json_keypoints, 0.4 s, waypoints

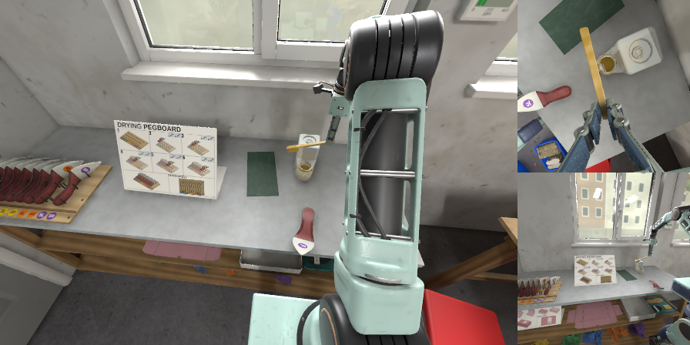R 616 -54 268, 0 -2 -100, 97 -24 0, 12. Base. Head 6 49. Camera -2 143 762, 66 7 -75, 10 -99 0
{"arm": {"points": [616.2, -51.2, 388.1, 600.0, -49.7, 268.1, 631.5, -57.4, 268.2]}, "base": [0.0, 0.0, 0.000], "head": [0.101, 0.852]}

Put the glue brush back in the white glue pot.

{"arm": {"points": [637.3, -10.0, 385.8, 614.4, -43.9, 272.0, 642.6, -51.1, 272.2]}, "base": [0.0, 0.1, 0.000], "head": [0.098, 0.850]}
